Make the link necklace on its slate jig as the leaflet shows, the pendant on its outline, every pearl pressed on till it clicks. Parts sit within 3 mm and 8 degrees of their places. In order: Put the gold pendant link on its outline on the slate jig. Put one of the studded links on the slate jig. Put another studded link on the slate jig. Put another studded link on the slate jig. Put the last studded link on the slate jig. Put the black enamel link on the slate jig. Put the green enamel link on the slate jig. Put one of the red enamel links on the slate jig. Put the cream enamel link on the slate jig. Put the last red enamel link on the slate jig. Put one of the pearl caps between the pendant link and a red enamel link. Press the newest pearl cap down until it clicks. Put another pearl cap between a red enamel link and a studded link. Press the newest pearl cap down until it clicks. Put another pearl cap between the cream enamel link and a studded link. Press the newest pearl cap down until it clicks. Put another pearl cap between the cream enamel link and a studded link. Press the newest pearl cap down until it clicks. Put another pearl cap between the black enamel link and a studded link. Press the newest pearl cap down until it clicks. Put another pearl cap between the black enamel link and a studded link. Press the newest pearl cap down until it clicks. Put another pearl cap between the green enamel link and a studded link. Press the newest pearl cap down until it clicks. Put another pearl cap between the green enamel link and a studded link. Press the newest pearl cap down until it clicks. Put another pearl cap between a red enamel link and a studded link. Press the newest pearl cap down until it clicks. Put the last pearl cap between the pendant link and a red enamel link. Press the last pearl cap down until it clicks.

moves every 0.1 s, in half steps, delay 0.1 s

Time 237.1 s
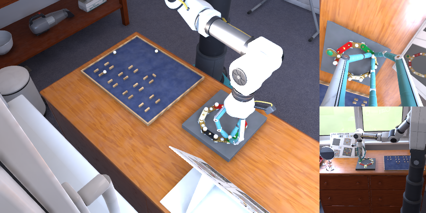C551 R554697372500600500424500435011t500489699i511506699m490506700e520622458

Rt500498500i502501500m498501500
Rt500495500i504502500m496502500
Rt500496500i503502500
Ri501501500
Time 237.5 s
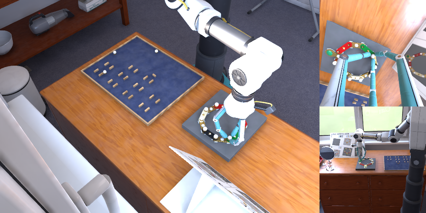C551 R554697372500600500424500435019t500484699i514508700m487508700e520622457

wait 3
R500494504t500501500i499500500m502499500
R500488504m501499500
R500480502
R500478502
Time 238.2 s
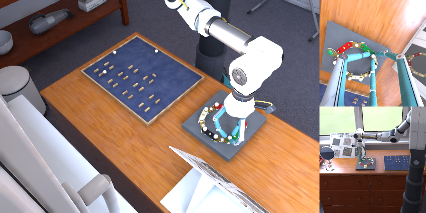C551 R554697372500600500424500435019t500484699i514508699m487508700e519622458

R502482502
R502488502
hold
hold
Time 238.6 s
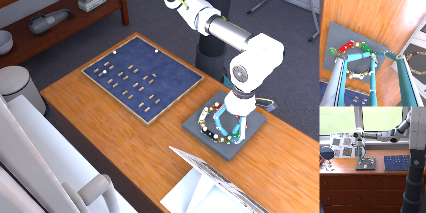C551 R554694372500600500424500435019t500484699i514508699m487508700e519621457

Rt500503500i498499500m503498500
Rt500505500i496497500m505497500
Rt500505500i496497500m505497500
Rt500505500i496497500m505497500
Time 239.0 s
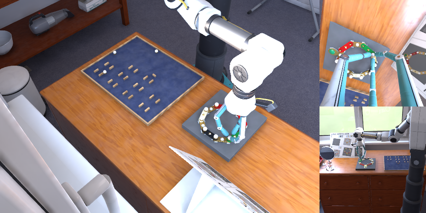C551 R554694372500600500424500435011t500488699i511506700m490505700e519621457

Rt500505500i496498500m505497500
Rt500505500i495498500m505497500
Rt500505500i495498500m504498500
Ri495498500
